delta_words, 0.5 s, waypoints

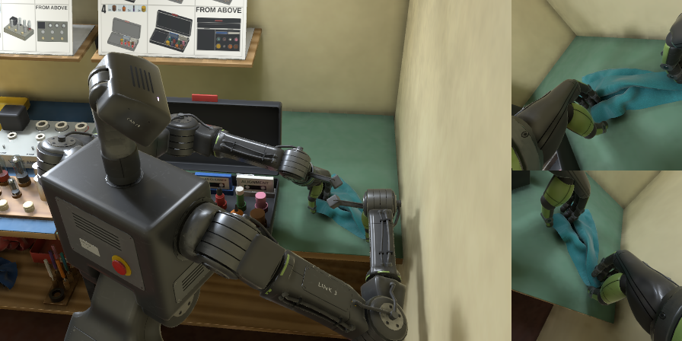R 242 1114 1105, 0 100 0, 21 0 98, 20, tips 15 29 124, 21 64 125, 4 65 125, -13 64 122, -28 66 110. L 123 1113 1223, 0 100 0, -52 0 -86, 43, tips 15 -18 124, 21 -76 125, 4 -76 126, -13 -76 121, -28 -78 109. Base. Camera 1953, -2 63 77, 100 4 0

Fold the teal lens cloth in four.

R near 1 close 20t502521494i499487497m500493498r500494500l500493500 L right 0 close 1t500500500i500500500m500500500r500500500l500500500 B500500500
